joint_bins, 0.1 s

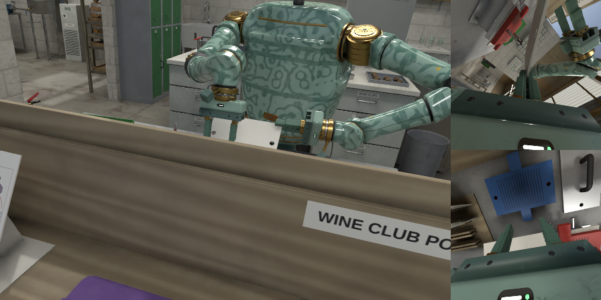R joints 73 -6 -61 66 91 -123 -99, 537 63 160, 16 6 -98, 35 -94 -1, 55. L joints 68 75 -114 131 44 34 -73, 329 127 180, 39 -92 -2, 48 19 86, 3. Torso joints 365. Base. Camera 1197 554 527, -74 -52 -42, -60 80 7

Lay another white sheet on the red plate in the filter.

128 128 128 128 128 128 128 127 114 116 142 127 152 121 91 0 128 128 128 128
